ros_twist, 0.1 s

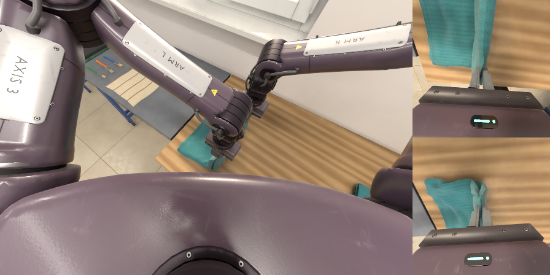R 466 -157 153, 0 1 -100, -56 -83 -1, 5. L 297 -44 154, 0 1 -100, -56 -83 0, 7. Base. Camera 117 1 666, 44 2 -90, 4 -100 0

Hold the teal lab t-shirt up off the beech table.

right_twist: {linear: {x: -0.037, y: -0.056, z: -0.078}, angular: {x: 0.00, y: 0.00, z: 0.00}}
right_gripper: {position: 0.000}
left_twist: {linear: {x: -0.038, y: -0.060, z: -0.073}, angular: {x: 0.00, y: 0.00, z: 0.00}}
left_gripper: {position: 0.005}
cmd_vel: {linear: {x: 0.000, y: 0.000}, angular: {z: 0.00}}
